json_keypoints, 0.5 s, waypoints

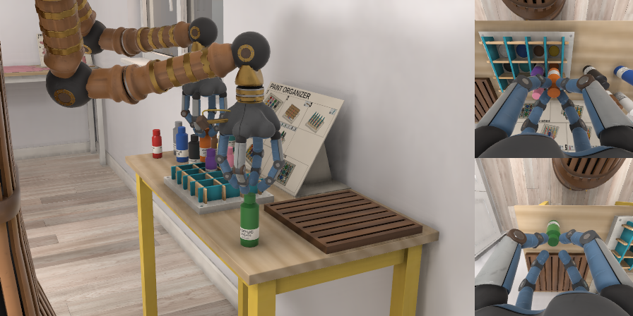R 464 -239 968, 0 0 -100, 65 76 0, 37, tips 0 -29 179, 28 0 179, 0 28 179, -28 0 179. L 507 203 985, 0 0 -100, -76 65 0, 20, tips 0 20 178, 20 0 178, 0 -20 178, -20 1 178. Base. Camera 21 -1302 1351, 35 90 -27, 93 -36 0
{"right": {"points": [464.0, -239.0, 1087.9, 445.0, -261.2, 968.0, 482.2, -217.6, 967.8], "thumb": [0.0, -28.7, 179.0], "index": [28.1, 0.4, 179.2], "middle": [0.2, 28.2, 178.9], "ring": [-28.4, -0.4, 178.7]}, "left": {"points": [506.3, 203.5, 1104.6, 491.3, 216.5, 984.6, 521.8, 190.2, 984.7], "thumb": [0.0, 19.8, 178.3], "index": [19.9, 0.5, 178.3], "middle": [0.0, -20.0, 178.4], "ring": [-19.8, 0.6, 178.3]}, "base": [0.0, 0.0, 0.000]}

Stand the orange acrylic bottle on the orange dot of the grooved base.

{"right": {"points": [463.9, -239.0, 1087.9, 444.8, -261.3, 968.1, 482.3, -217.4, 967.8], "index": [28.0, 0.4, 179.2], "middle": [0.2, 29.2, 179.0], "ring": [-28.6, -0.4, 178.7]}, "left": {"points": [506.4, 203.4, 1067.4, 496.0, 211.7, 947.5, 515.1, 195.3, 947.4], "thumb": [0.0, 7.7, 171.2], "index": [1.7, 0.4, 167.3], "middle": [0.0, -0.9, 167.4], "ring": [-1.7, 0.4, 167.3]}, "base": [0.2, 0.0, 0.000]}
